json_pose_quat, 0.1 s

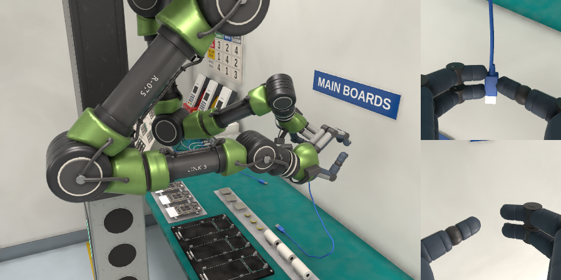R 388 -231 1218, 98 -4 20, -20 1 98, 21, tips 0 -20 129, 12 18 131, -12 19 131. L 483 -14 1113, 65 -26 -71, -4 92 -38, 9, tips 0 14 129, 12 -12 131, -12 -12 130. Base. Camera -207 -840 1557, 36 85 -38, 92 -39 0
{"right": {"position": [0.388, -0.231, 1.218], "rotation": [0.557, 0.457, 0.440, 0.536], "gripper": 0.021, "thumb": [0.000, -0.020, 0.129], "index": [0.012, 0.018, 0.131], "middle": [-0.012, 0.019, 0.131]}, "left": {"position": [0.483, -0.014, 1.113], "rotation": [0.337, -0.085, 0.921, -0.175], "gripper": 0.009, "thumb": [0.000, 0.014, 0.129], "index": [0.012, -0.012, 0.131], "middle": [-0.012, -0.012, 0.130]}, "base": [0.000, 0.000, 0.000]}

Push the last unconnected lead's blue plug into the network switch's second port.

{"left": {"position": [0.490, -0.032, 1.184], "rotation": [0.418, 0.051, 0.903, -0.087], "gripper": 0.000, "thumb": [0.000, 0.007, 0.125], "index": [0.012, -0.007, 0.128], "middle": [-0.012, -0.007, 0.127]}}
